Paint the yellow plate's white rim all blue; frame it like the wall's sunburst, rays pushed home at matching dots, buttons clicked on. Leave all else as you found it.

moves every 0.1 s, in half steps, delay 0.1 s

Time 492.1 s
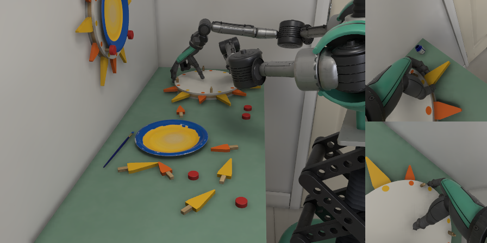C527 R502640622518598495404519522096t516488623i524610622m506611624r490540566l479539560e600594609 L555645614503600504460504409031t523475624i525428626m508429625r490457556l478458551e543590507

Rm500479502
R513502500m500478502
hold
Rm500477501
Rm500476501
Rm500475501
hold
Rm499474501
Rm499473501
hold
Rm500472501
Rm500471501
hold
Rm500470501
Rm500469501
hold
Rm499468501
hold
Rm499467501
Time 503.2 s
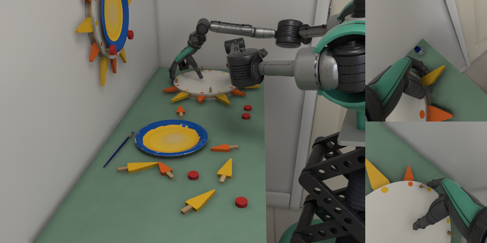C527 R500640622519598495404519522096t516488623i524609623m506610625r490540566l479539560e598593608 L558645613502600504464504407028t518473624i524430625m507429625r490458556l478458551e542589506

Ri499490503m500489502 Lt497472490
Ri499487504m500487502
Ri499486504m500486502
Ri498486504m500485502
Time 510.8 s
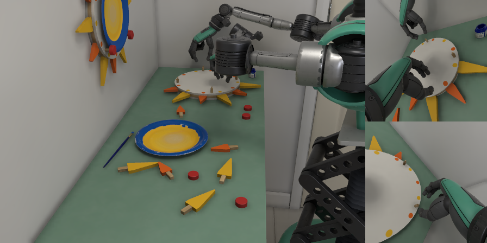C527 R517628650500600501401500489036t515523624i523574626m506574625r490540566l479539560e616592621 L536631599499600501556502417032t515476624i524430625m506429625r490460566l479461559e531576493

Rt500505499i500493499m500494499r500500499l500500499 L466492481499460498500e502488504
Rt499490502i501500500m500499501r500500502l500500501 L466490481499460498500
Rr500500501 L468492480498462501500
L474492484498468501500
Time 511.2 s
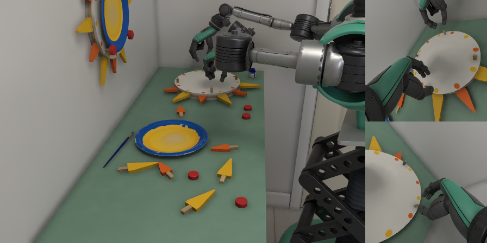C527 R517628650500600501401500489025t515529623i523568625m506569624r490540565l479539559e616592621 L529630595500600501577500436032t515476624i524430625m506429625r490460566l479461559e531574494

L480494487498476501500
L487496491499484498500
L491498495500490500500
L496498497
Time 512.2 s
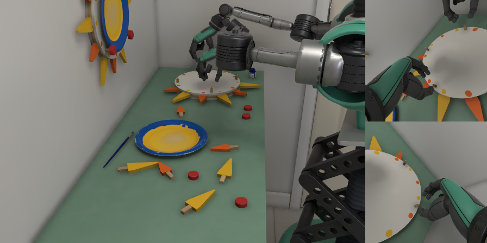C527 R517628650500600501401500489032t515524624i524571625m506570625r490540566l478539559e616592621 L524629592500600500588500453032t515476624i524430625m506429625r490460566l479461559e532573495

R506536499 L507538483
R504540498 L505542488
R502532499t500506500i500496500m500495500 L500534496t500496500i500504500m500505500
R500526500 L502524499e502506504
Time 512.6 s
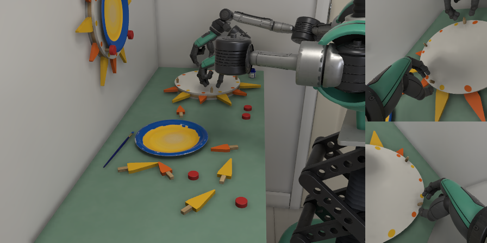C527 R518634650500600501401500489032t515523624i524571625m506570625r490540566l478539559e617594620 L525635589500600500588500453032t515476624i524430625m506429625r490460566l479461559e531576493

R500514500m500495500 L500514500t500496500e502500504
Rt500505500i500496500m500495500 Lt500496500i500504500m500505500
Rt500504500i500496500m500495500 Lm500505500
Rt500504500i500496500m500495500 Lt500497500i500504500m500505500
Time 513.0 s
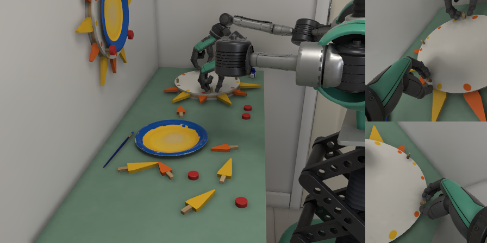C527 R518637650500600501401500489021t515530624i524566625m506564625r490540566l478539559e617596620 L525639589500600500588500453022t515472624i524434625m506435625r490460566l479461559e531577493

Rt500504500i500496500m500495500 Lt500497500i500504500m500505500
Rt500504500i500496500m500495500 Lt500496500i500504500m500505500
Rt500504500i500496500m500495500 Lt500496500i500504500m500505500
Rt500505500i500496500m500495500 Lt500496500i500504500m500505500
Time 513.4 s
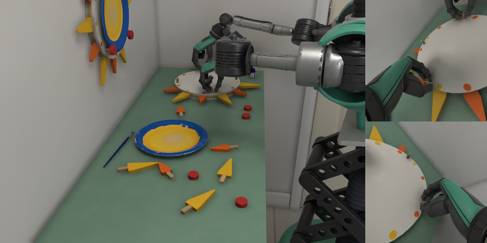C527 R518637650500600501401500489010t515534625i524561625m506558625r490540566l478539559e617596620 L525639589500600500588500453013t515468624i524439625m506441625r490460566l479461559e531577493

R504500500t500500499i500496500m500495500 L496500500500502500500t500496500i500504500m500505500
R512500501500504500500t500499500i500496500m500497500 L487500500500504500500t500496500i500504500m500505500
R519500502500508500500i500495500m500500499 L475500499500508500500t500496500i500505500m500504500
R523500502500510500500t500499500i500498500m500498499 L467498501500510500500t499500500i500505500
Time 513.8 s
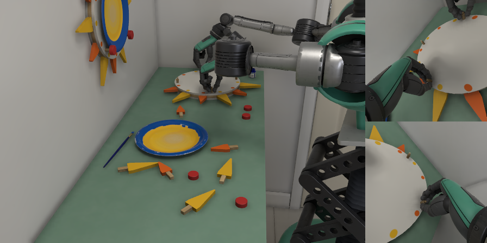C527 R519637650500600501401500490005t515536624i524557625m506554626r490540566l478539559e618596620 L524639589500600500588500452005t515465625i524444625m506447625r490460566l479461559e531577493

R527500500499512498500t500505499i499498499m500494498r500500499 L460498504500512500500t500498499i500505500
R533502499499514498500t501510497i498495497m499491496r500500497l501500498 L459498507500512500500t502492498i499501499m500502499
R538502497499514498500t501512496i498493497m499488495 L457500508500514500500t502489497i499502499m499504498r500500497l500499498
R541500493500514500500i498492497r500500497l501501497 L455498509500516500500t502486496i499502498m499505497l501500497
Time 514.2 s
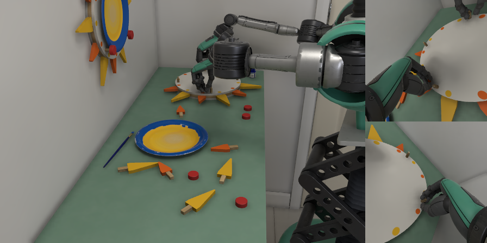C527 R523637650500600501400500498004t515539624i525559626m506558627r490540565l479539559e624597622 L516639590500600499584500445000t515464624i524449625m506450625r490460566l479461559e530578491

R537498489498516501500r500500497l501500497 L452498512501516502500t501490497r500500497l501500497
R533498486500516500500t500501500i499499500m500498499r500500497 L452498517501516502500t500495499i499501500m500502499r500500497l501499497
R531500485500516500500t499497501i500501500m501500500r500500497l500500498 L452500521502516499500t499500500i500499500m500501500r500500497l500500498e507502514
R530498483500516500500t499495502i500501501m501501501r500500505l500500504 L453500523502516499500r500500497l500500498e510502520
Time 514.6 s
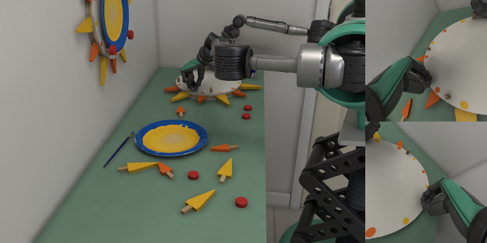C527 R531638648500600500400500509000t516543622i523553624m506550624r490540561l479539556e635598625 L507638593500600499577500436000t516458623i523448625m506451624r490460563l479461556e530579492

R528498480498516501500t499499502i501498501 L457500526501516502500t500499500i500501500r500499498l500499499
R525498479500516500500m500500501 L461498526501514502500i500501500m500501499
R523500478500514500500t500503500i500496500 L468500525500514500500l500499500
R518500478499512498500i499498499m499498499 L469500524500512500500r499499501
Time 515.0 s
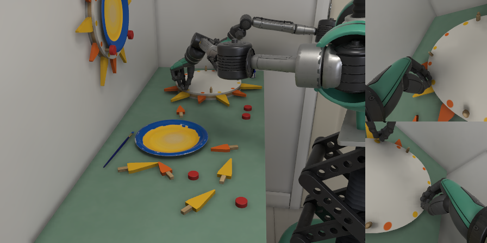C527 R536637644500600501402500520000t515540624i524553626m507551625r490540566l479539559e643597626 L498639598500600499570500428000t515459624i523448625m506451625r490459560l479460554e533580497

R514500480499510498500t500507498i499496499m499496498r500500498l500500499 L474500524501512502500t500498499
R512498483500510500500t500506498i499497499r500500497l500500497e515490504 L477498522501510502500
R509500487t500504499i500498500m500498499 L485500514t500498499
R504498494500504500500r500500497
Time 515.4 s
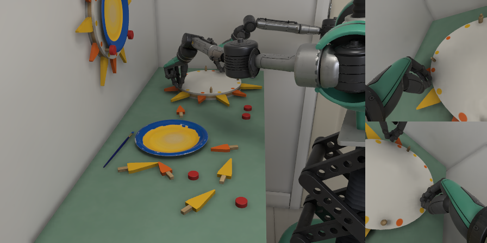C527 R539638640500600500404500527000t515542624i524551625m506550625r490540565l479539558e646596626 L492638602500600499563500423000t515459624i524448625m506450625r490458561l479459554e539582505

R501500497r500500497l500501498
Ri499498499r500501498
hold
hold
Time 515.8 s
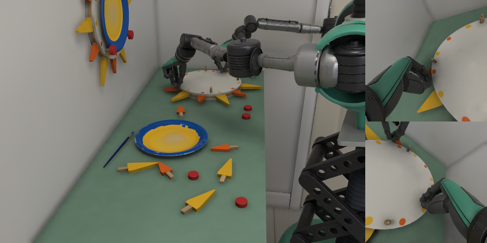C527 R540638640500600500404500529000t515542624i524551626m506550625r490540561l479540555e647595627 L491639603500600499563500422000t515459624i524448625m506450625r490458561l479459554e541582507

hold
Rt500498500i500503500m500504500r499500501l500499501 L500498500t500503500i500496500m501496500r500501501l500500501
Rt500488500i501514501m500514500r500500502l500499502 Lt500512501i502487501m501486501r500500502l501502503
Rt500481500i501519500m500520500l500499504 Lt499518501i500482501m500482501r500499503l500501504
Ri500517500m500517500r500500502l501499503 Li500485501m500482501r500499503l500500503
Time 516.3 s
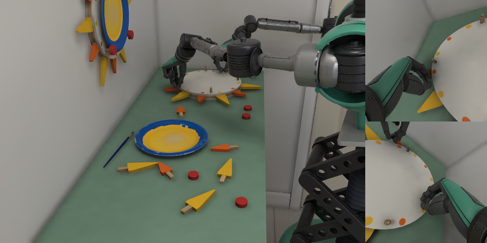C527 R540638640500600500404500529007t515536624i524558626m506558625r490541562l478539557e647595627 L491639603499600499563500422008t515465624i524441625m507443625r490459562l479460556e541582507

Rr500500502l500500502 Li499491500r500500502l500500502
Rt500496500 Lt500504500
Rr500500502l500500501 Lr500501501
Ll501500501
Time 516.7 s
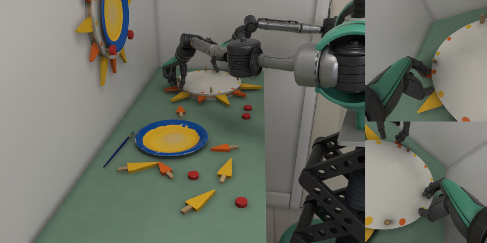C527 R540638640500600500404500529034t515523624i524571626m506571625r490541565l478539559e647595627 L491638603499600500563500422034t515477625i524429626m507428626r490459565l478461559e541582507

Lr500501501
hold
R502498499
L500498500
R500496500 L500494500
R500490500 L502488499
R500472500 L502468499
R498456501500498500500t500501500i500499500 L505452497t500499500i500501500m500501500
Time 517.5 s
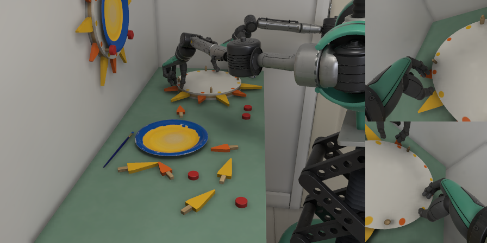C527 R540637640500600500404500529034t515522624i524572626m506571625r490541566l478539560e647595627 L492638603499600499563500422034t515478625i524428626m507428626r490460566l479461560e541582506

R486454507500490500500m500499500 L532452489502490499500
R469466513500480500500 L562470476500480500500e458468445
R452482521500470500500 L588484461500470500500e458466442
R444492527500464500500 L601494457499464498500e472470456
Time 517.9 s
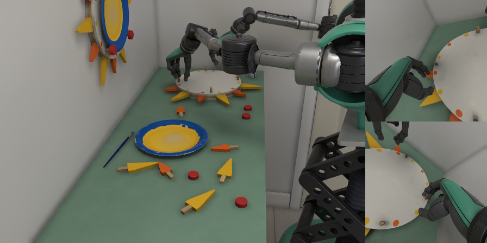C527 R537629641500600500403500523033t515523624i524571626m506571625r490541566l478539560e643594627 L497630601499600500568501426033t515477625i524429626m506429626r490460566l479461560e535577500

R443496530500464500500 L604496458499464498500e484476472
R448498526500466500500 L596498460499466498500
R459496520500474500500 L575496468499474498500
R470498512500482500500 L553500476499482498500
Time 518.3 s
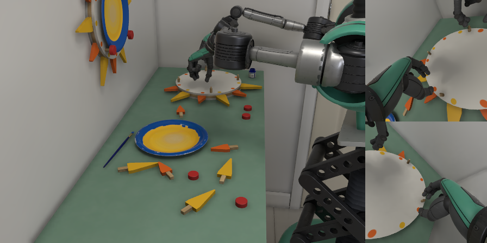C527 R526628647501600500400501498032t515523624i524571626m506570625r490541566l478539560e628595624 L517629593499600501583501445033t515477625i524429626m506429626r490460566l479461560e531572493

R486498507501490502500 L528500489497490499500
hold
hold
hold
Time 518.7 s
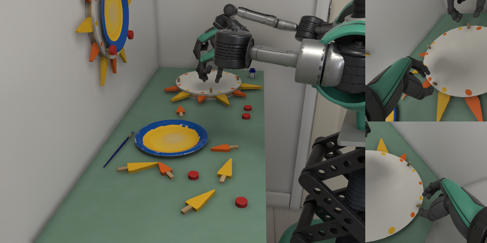C527 R522628648500600500401500489032t515523624i524571626m506570625r490541566l478539560e622594623 L524629590500600500588500452033t515477625i524429626m506429626r490460566l479461560e531571493

hold
R496516502 L504516498
R495530504 L505532496
R497540504 L505542496
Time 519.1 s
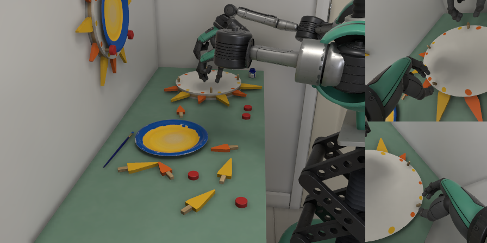C527 R522628649500600500401500490032t515523624i524571626m506570625r490541566l478539560e622594622 L524629590500600500588500452033t515477625i524429626m506429626r490460566l479461560e531572493

R499536503 L499538498
R500530500 L500528500e502508504
R500520500 L502520499
R502510499
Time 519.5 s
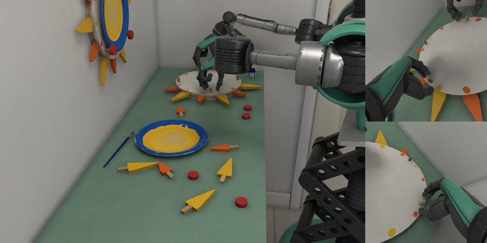C527 R521636649500600500401500490032t515523624i524571626m506570625r490541566l478539560e621597621 L524637589500600499588500452033t515477625i524429626m506429626r490460566l479461560e531575493

L500504500
hold
Rt500503500i500497500m500498500 Lt500497500i500504500m500504500
Rt500505500i500494500m500496500 Lt500494500i500506500m500506500
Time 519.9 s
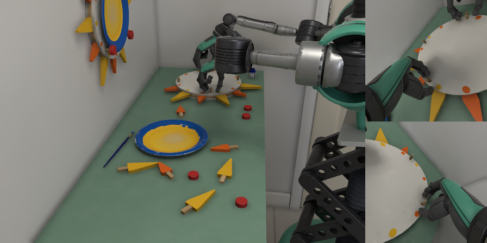C527 R521637649500600500401500490032t515523624i524571626m506570625r490541566l478539560e621597621 L524639589500600499588500452033t515477625i524429626m506429626r490460566l479461560e531576493

Rm500495500 Li500506500
Rt500505500i500494500m500495500 Lt500495500i500506500m500506500
Rt500504500i500494500m500495500 Lt500495500i500506500m500506500
Rt500504500i500494500m500495500 Lt500495500i500506500m500506500
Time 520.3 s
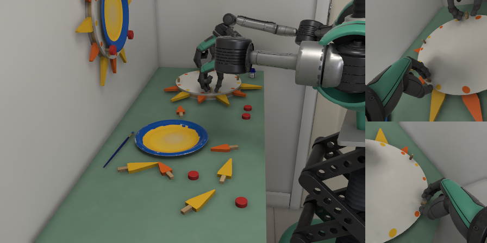C527 R521637649500600500401500490022t515528624i524565626m506566625r490541566l478539560e621597621 L524638589500600499588500452021t515471625i524436626m506435626r490460566l479461560e531576493

Rt500504500i500494500m500495500 Lt500495500i500506500m500506500
Rt500504500i500494500m500495500 Lt500495500i500506500m500506500
Rt500505500i500494500m500495500 Lt500495500i500506500m500506500
Rt500505500i500494500m500495500 Lt500495499i500507499m500502499
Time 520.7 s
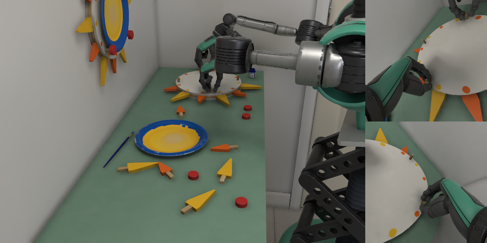C527 R521637649500600500401500490011t515533624i524557626m506560625r490541566l478539560e621597621 L524638589500600500588500452008t515465625i524443626m507443626r490460566l479461560e531576493

Rt499505500i500495499m500495500 Lt500495500i500502499
Rt499501500m500497500 Lt500496499i499503499m500504499
Rt500505498i499497499m500498499l500500499 Lt501491497i498504498m499507498r500500498l500500498
Rt501511496i499496499m500496497r500500497l501500497 Lt502486494i498508497m499509496r500500497
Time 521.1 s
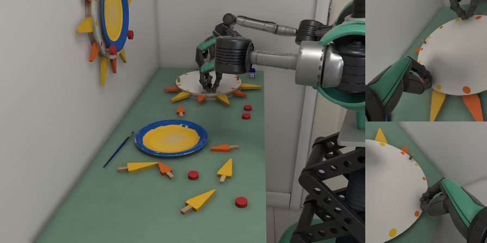C527 R521637649500600500401500490002t515536625i524551625m506556626r490541566l478539560e621597621 L524638589500600500588500452002t515462625i524446626m507444626r490460566l479461560e531576493

Rt502515494i498495498m499494496 Ll501500497
Rt501509497i499497499m500495498 Lt502486494i498508497m500507496r500500497
Rt500509497m500494497r500500497l501501497 Lt501486495m500506497r500500497l501500497
Rm500493497 Lm500507497
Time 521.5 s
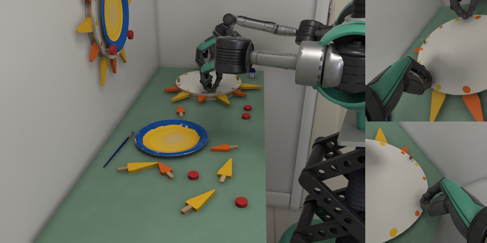C527 R521637649500600500401500490000t516539624i523549624m506556625r490541563l479539557e621597621 L524639589500600499588500452000t515461624i524447625m506448625r490460563l479461557e531576493

Rr500500497 Lr500500497l500500498
Rr500500497l500500498 Lr500499497l500500498
R502498499500502500500 L497498499
R509498500500504500500r499501497l500500498 L489498501500504500500r500499498l500499498
